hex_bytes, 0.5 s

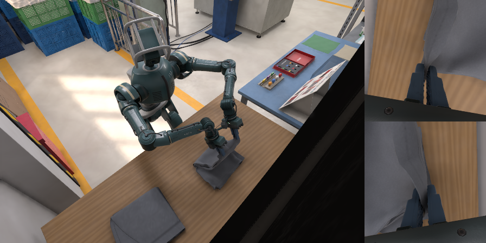R 171 997 608, 41 87 -28, 63 -49 -60, 9. L 264 991 711, 29 86 -42, -62 50 60, 6. Base. Camera 1945, -4 76 65, 100 5 0

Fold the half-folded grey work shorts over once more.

7C789EAB371E7FA7E8F1C7B8763AA68EC7FF81CF47800800800
